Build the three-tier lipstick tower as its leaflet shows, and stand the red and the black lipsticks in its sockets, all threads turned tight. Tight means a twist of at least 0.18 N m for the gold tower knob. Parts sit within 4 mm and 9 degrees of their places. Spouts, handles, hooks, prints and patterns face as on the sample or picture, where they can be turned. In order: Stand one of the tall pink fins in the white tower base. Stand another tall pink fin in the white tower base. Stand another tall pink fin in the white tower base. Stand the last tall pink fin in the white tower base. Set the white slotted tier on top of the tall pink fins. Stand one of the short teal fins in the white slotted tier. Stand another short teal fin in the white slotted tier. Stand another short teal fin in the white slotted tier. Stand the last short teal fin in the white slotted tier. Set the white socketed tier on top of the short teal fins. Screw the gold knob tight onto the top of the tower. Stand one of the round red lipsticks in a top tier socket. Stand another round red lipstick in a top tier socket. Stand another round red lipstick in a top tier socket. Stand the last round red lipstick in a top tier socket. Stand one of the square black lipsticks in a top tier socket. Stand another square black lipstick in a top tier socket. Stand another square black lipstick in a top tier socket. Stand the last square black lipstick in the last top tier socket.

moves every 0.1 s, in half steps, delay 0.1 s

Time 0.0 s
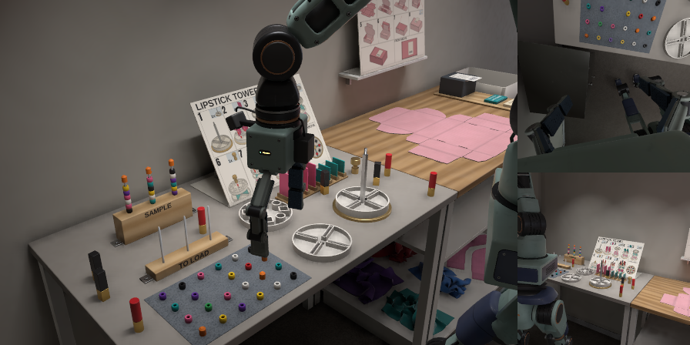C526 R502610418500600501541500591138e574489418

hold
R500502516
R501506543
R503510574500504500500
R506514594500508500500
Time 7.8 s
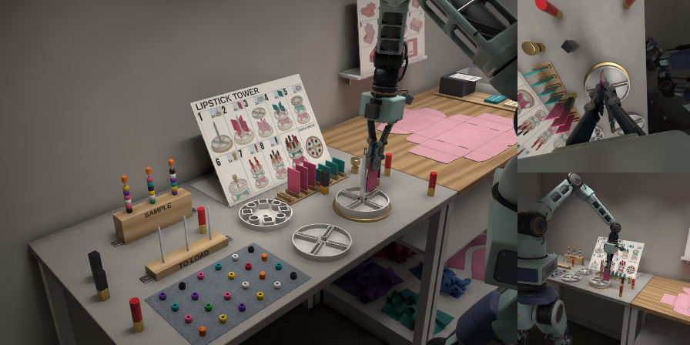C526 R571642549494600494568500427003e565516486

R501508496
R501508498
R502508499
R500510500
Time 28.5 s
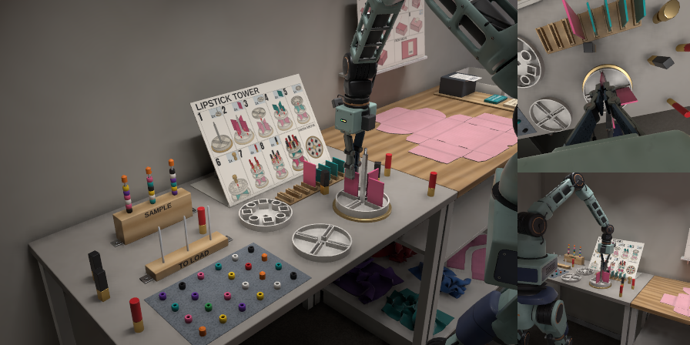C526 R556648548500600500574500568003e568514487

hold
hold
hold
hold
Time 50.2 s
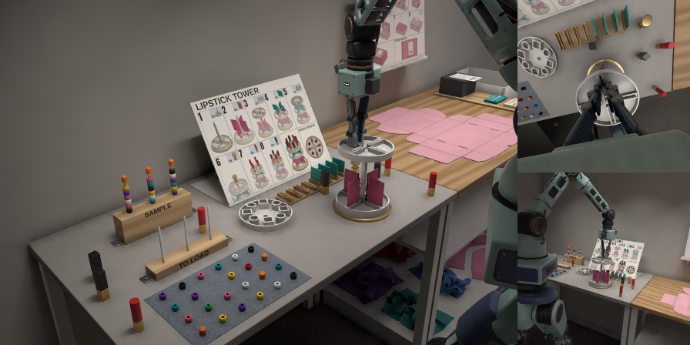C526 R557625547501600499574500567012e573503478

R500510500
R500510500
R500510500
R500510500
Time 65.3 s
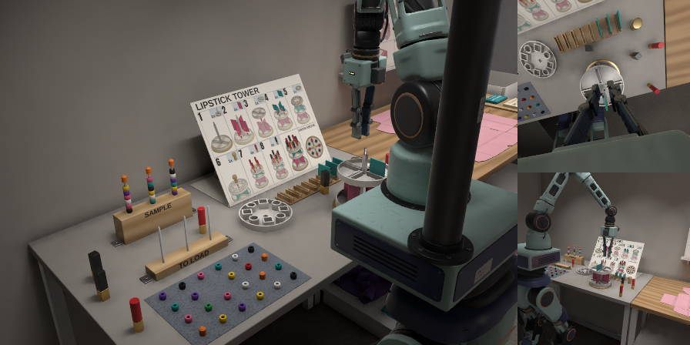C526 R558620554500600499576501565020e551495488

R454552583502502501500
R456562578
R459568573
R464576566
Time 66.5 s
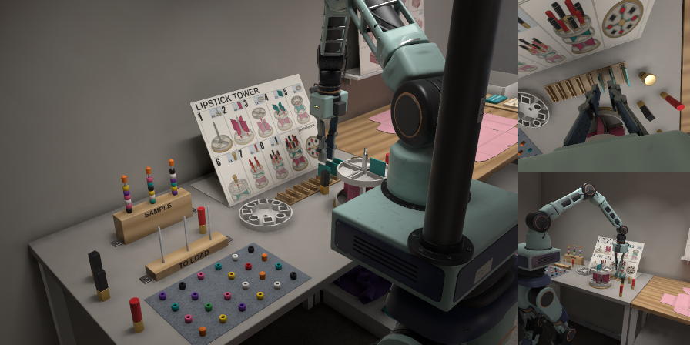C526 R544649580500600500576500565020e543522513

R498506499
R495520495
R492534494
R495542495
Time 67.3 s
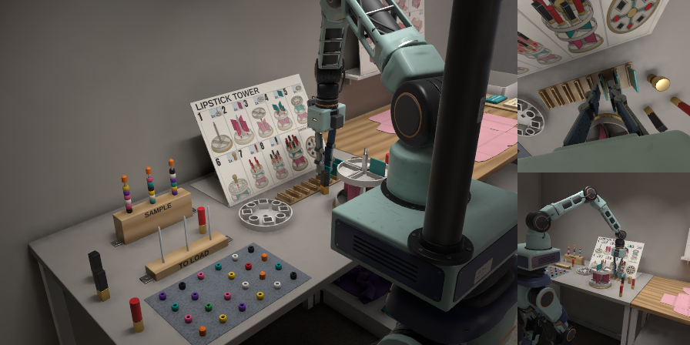C526 R542658579500600500576500565020e542527515

R500498500500502500480
hold
hold
hold
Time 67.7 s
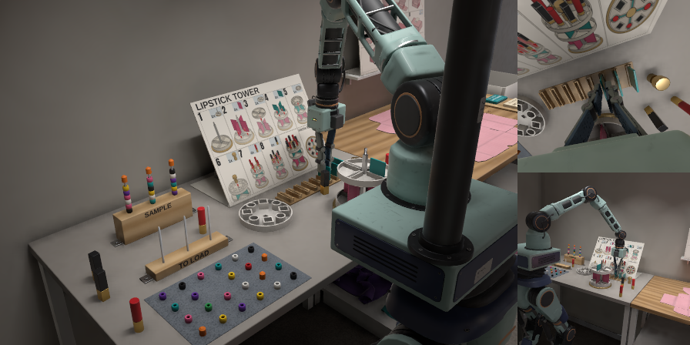C526 R542658579500600500577500564004e542526515

R500500500
hold
R500492500e491498496
R500474500e491486488
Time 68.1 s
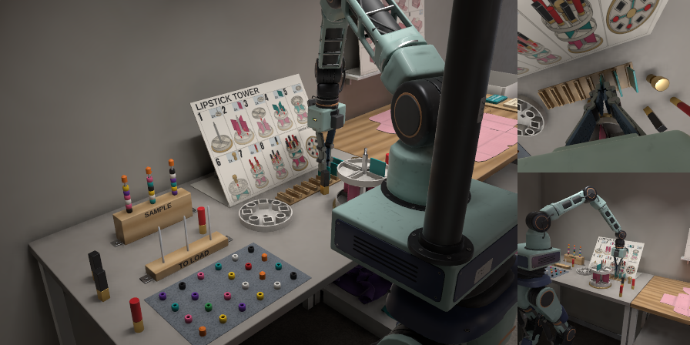C526 R542658579500600500576500565003e541526515

R499452498500504500500e497470480
R502436491500510500500e501458473
R506438482500518500500
R506446478500528500500
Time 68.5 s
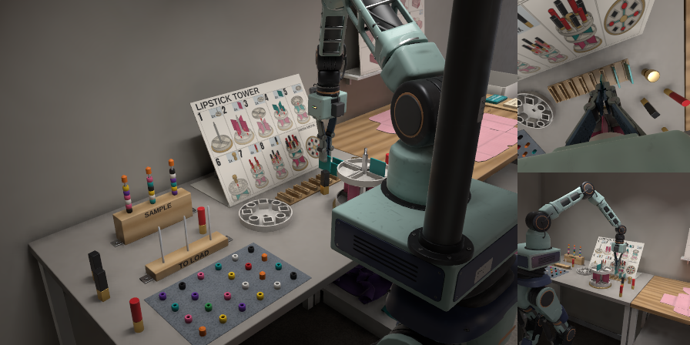C526 R543646578499600501581500559003e541518510

R507454471500536500500
R508460469500538500500
R510462466500538500500
R512462466500538500500
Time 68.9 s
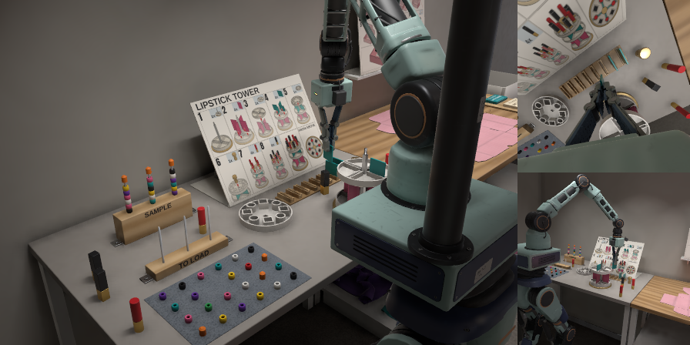C526 R544636571499600502594500534003e540509502

R509464464500538500500
R511466464502538499500
R511466464502538499500
R511466462500538500500
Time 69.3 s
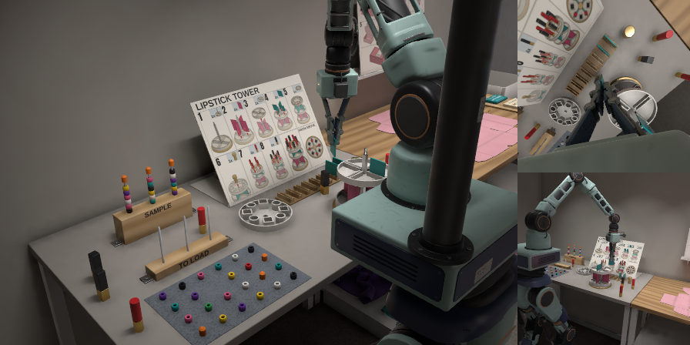C526 R547628563500600504600500506003e539502492

R511466462500538500500
R513468461500538500500
R512470460500538500500
R512472460502538499500
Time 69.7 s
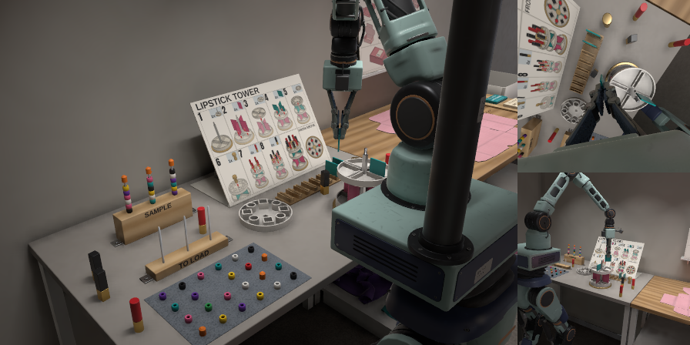C526 R549621555501600505597501477003e539495483

R512472458501538498500
R513472457499538498500
R513474457499538498500
R513478455499538498500e502482454
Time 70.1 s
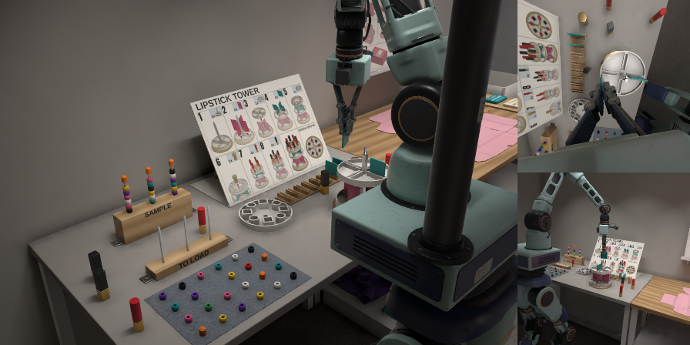C526 R552615545503600506586500450003e540490472

R512484453499538498500e503484456
R514494451499540498500e504486462
R514514459501534498500
R509546473501522498500
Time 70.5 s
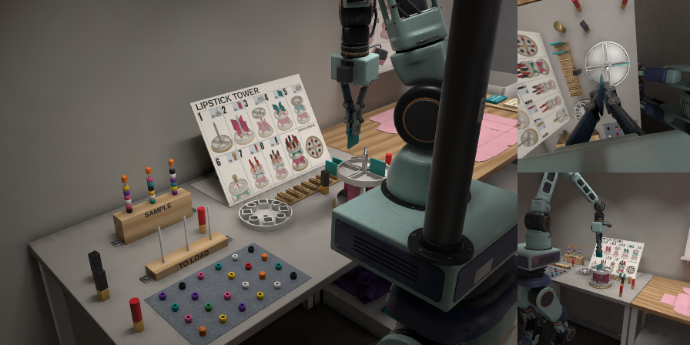C526 R554614535506600506569501428003e541487464

R503568487499510498500
R501570496500504500500
R500552500
R500524500
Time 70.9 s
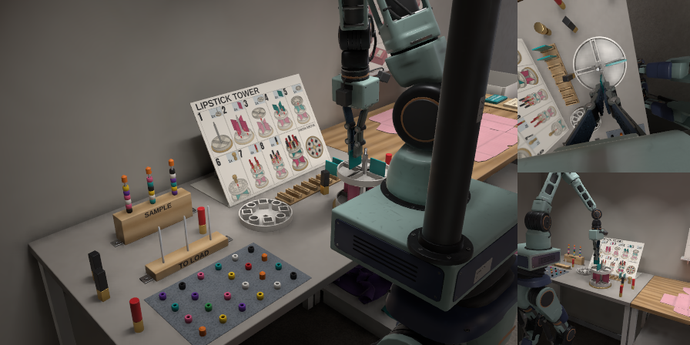C526 R555628534507600506565500424003e536492473

hold
R499500498
hold
R500502500
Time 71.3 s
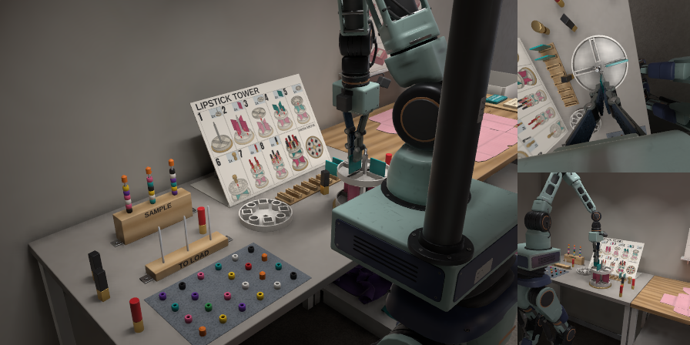C526 R555628533507600506566500424003e536492473

R501506502
R501510502
R501510502
R502508499
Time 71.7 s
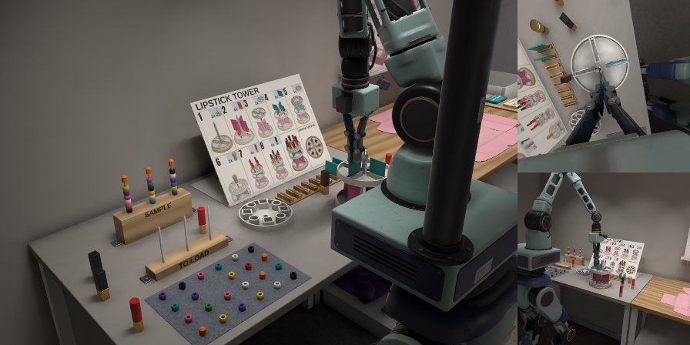C526 R555630534507600506566500424003e535493475

R499506498
R497504497
R498504499499500502500
R498506501495500505500
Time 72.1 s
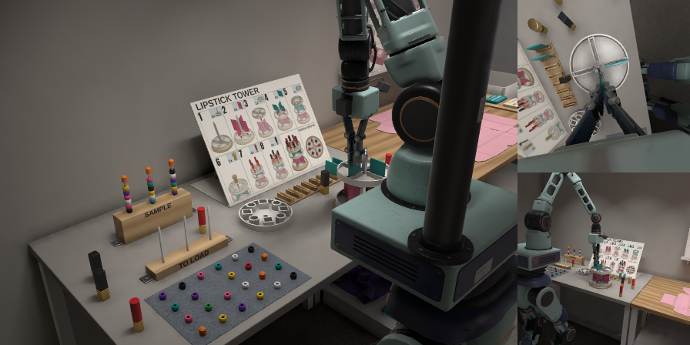C526 R555631533506600506566500424003e535493475

R501508504492500508500
R503508503492500508500
R502508501495500505500
R502506501497500503500
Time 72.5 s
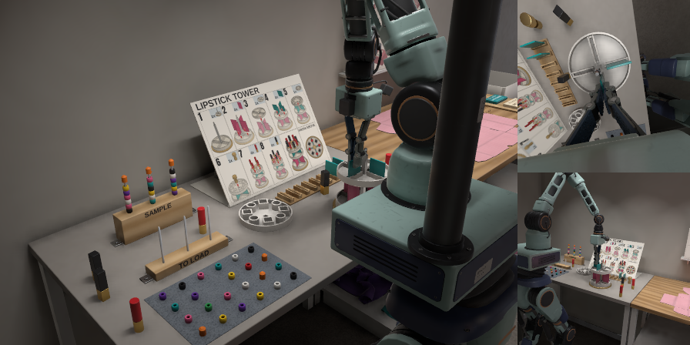C526 R555633534501600501565500424003e538494480

R501506502499500502500
R501510502
R500514500
R500500500
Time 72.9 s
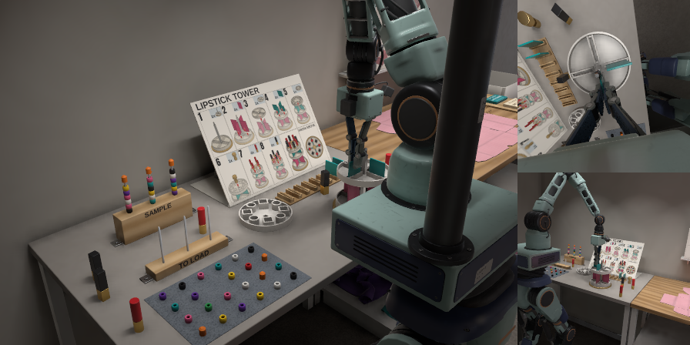C526 R555633534500600501565500424003e538495481

hold
hold
hold
R501500502
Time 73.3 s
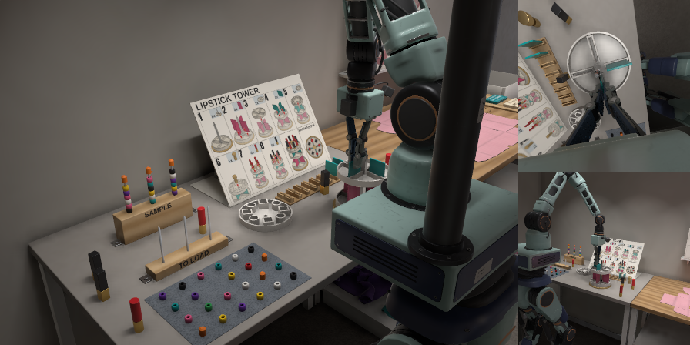C526 R555633534500600500565500424003e538495481

hold
hold
hold
R500500500500500500514
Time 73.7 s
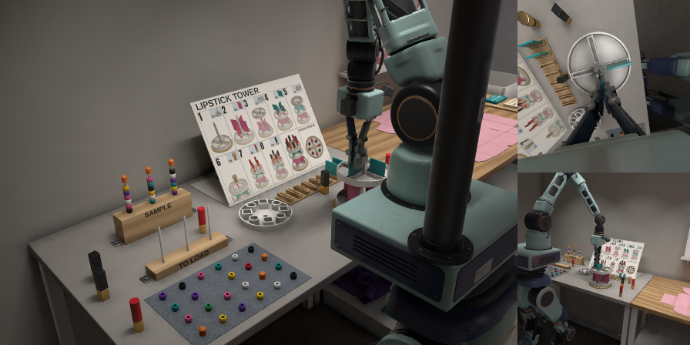C526 R556633534500600500565500424003e538495481

hold
hold
hold
R500496500
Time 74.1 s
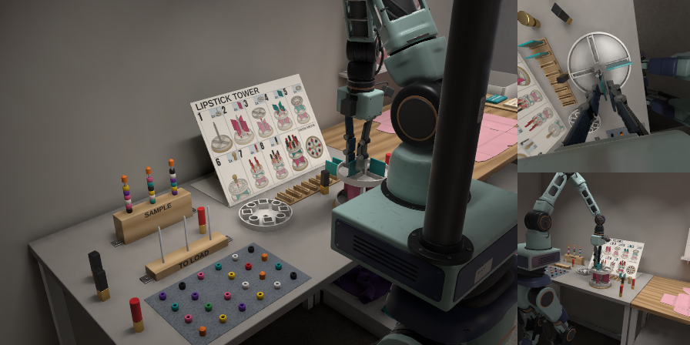C526 R556633534500600500565500424020e538495481

R500476500
R500454500500498500500
R500442506500488500500
R498442517500478500500
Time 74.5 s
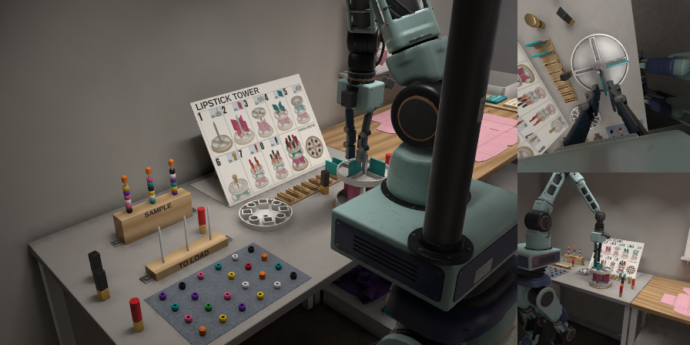C526 R555625535500600500568500427020e541491475

R496456530500470500500
R496474540499466498500
R494490549499464498500
R493500552500462500500
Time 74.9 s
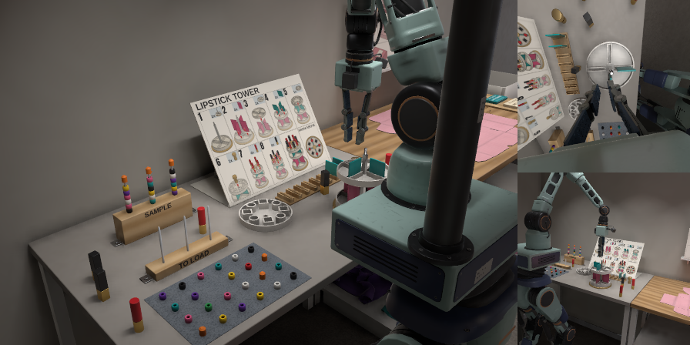C526 R554618543500600500584500446020e542491477

R493510552501462502500
R492514550501462502500
R492518550500462500500
R494520549502462499500
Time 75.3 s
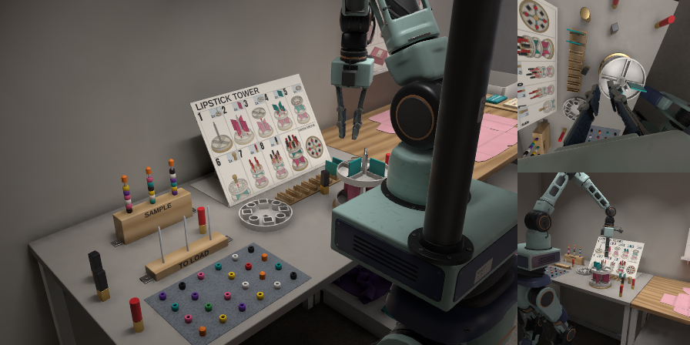C526 R553621554500600499596500472020e541496486

R494522547502464501500
R493524545502464501500
R493526545502462501500
R493528545502462499500
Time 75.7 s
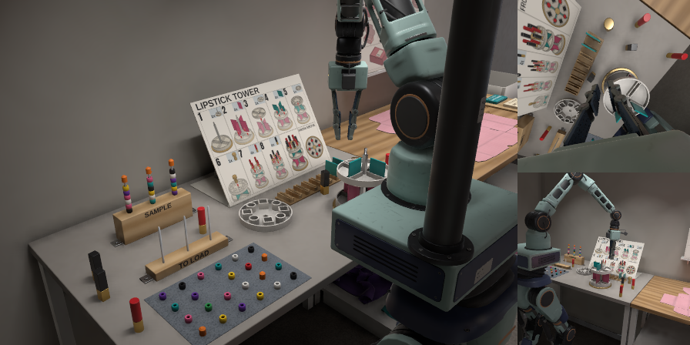C526 R552626564500600500600500500020e542502495

R495528545502462499500
R495530543500464500500
R494530541501464502500
R494532539502464501500
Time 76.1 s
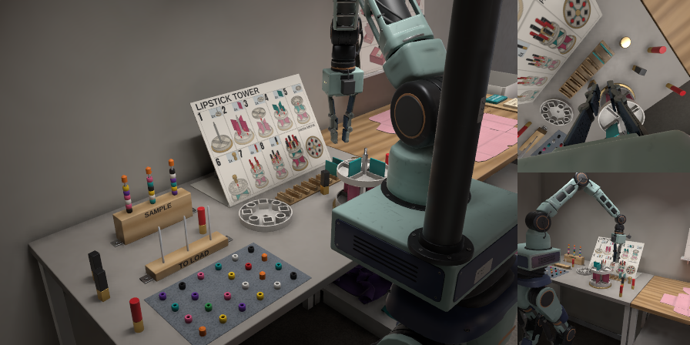C526 R551633573500600499596500528020e543510503

R494534539502462501500
R496536538502462499500
R495540536502462499500
R494542533502466501500
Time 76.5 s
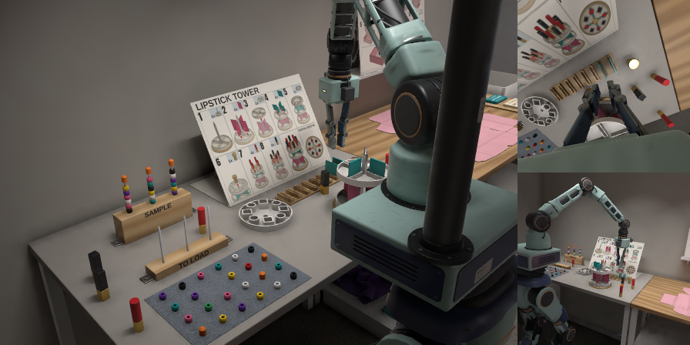C526 R550641582500600500584500554020e545518511

R498544523500474500500
R500542515500486500500
R498526507
hold
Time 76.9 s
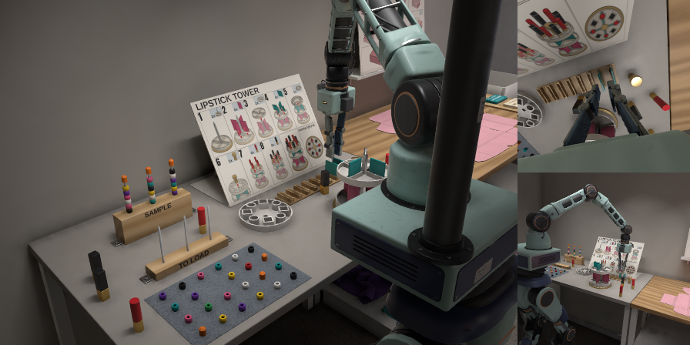C526 R550649585500600499576501565020e546525516

hold
hold
R496516499
R493534496
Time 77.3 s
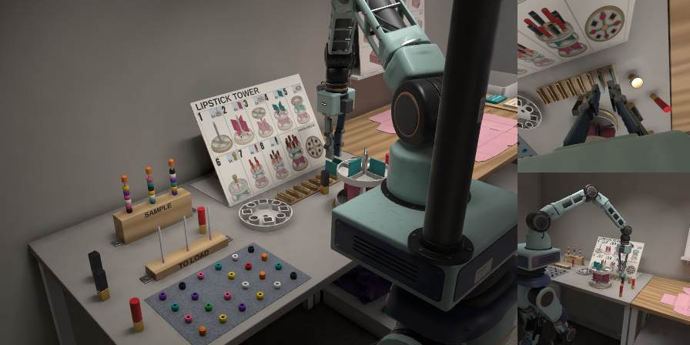C526 R549650585500600500577500564020e546525516

R493544496
R498538499
R500522500
hold
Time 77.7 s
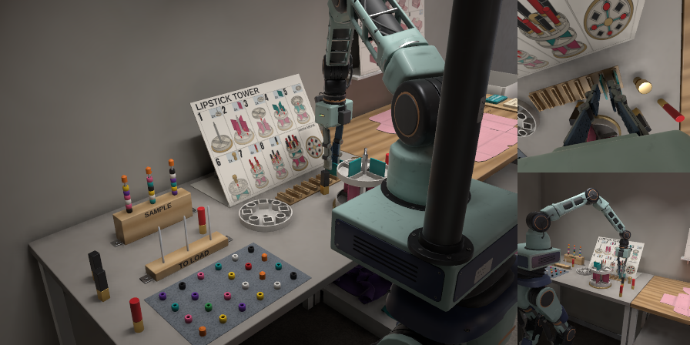C526 R548658585500600499577500564020e546530518

R500500500
R500500500502500499480
hold
R500500500500500500500
hold
